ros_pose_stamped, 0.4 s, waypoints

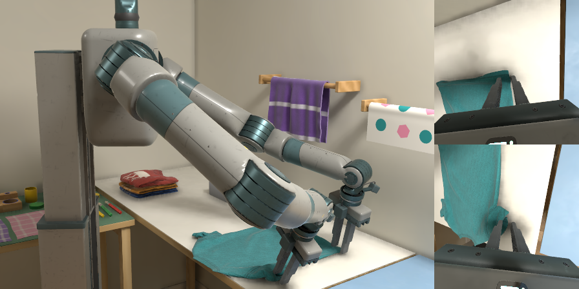R 463 -145 25, -19 42 -89, 37 -81 -46, 24. L 683 37 24, -5 27 -96, 50 -83 -25, 28. Base. Camera 193 -1339 631, 8 98 -20, 100 -8 1
right_pose: {position: {x: 0.4627, y: -0.1450, z: 0.0252}, orientation: {x: -0.949, y: -0.206, z: 0.050, w: 0.234}}
right_gripper: {position: 0.0242}
left_pose: {position: {x: 0.6831, y: 0.0365, z: 0.0239}, orientation: {x: -0.957, y: -0.258, z: -0.012, w: 0.135}}
left_gripper: {position: 0.0277}
base: {forward: 0.0000, left: 0.0000, turn_left: 0.000}

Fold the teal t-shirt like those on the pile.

right_pose: {position: {x: 0.4589, y: -0.1386, z: 0.0219}, orientation: {x: -0.949, y: -0.206, z: 0.050, w: 0.234}}
left_pose: {position: {x: 0.6825, y: 0.0385, z: 0.0180}, orientation: {x: -0.957, y: -0.258, z: -0.013, w: 0.135}}
base: {forward: 0.0000, left: 0.0001, turn_left: 0.000}
